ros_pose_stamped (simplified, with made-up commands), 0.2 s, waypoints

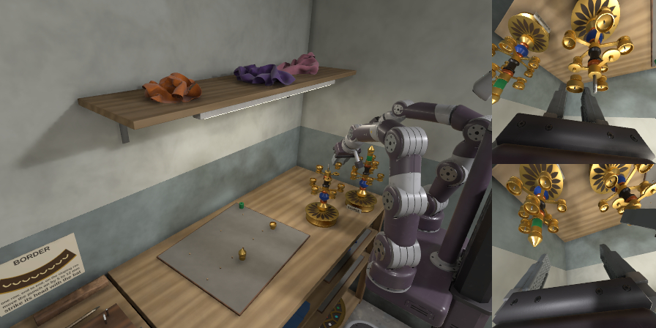R 372 -272 378, 59 -15 -79, 25 97 0, 94. L 420 -138 304, 45 -40 -80, 67 74 0, 30. Base. Camera -61 1011 843, 60 -67 -43, -74 -67 2
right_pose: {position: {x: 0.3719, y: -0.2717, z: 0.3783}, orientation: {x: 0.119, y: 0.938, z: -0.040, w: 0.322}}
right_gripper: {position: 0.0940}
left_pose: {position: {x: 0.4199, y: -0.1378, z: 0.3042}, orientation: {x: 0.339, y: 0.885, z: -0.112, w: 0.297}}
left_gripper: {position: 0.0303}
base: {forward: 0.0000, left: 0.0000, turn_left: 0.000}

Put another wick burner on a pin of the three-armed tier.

right_pose: {position: {x: 0.3719, y: -0.2718, z: 0.3783}, orientation: {x: 0.119, y: 0.939, z: -0.039, w: 0.322}}
left_pose: {position: {x: 0.4275, y: -0.1503, z: 0.2896}, orientation: {x: 0.344, y: 0.882, z: -0.116, w: 0.300}}
left_gripper: {position: 0.0206}
